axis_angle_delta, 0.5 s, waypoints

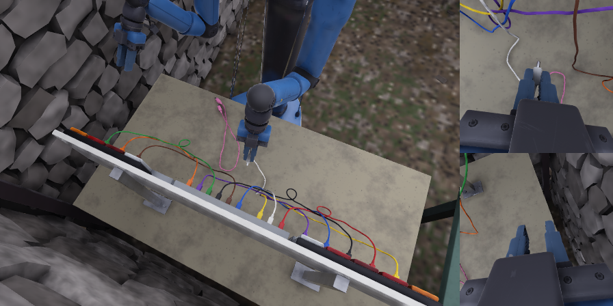R 465 -300 295, 67 0 -74, 0 -100 0, 26. L 467 216 202, 39 12 -91, 38 -93 4, 11. Base. Camera 743 393 1042, -27 -26 -93, -59 81 -5

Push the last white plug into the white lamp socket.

right position: 0.0 0.0 0.0
left position: 10.6 -12.2 6.3; rotation: 0.24 -0.49 -0.84 10.2; gripper: 0.0
base: 0.0 0.0 0.0
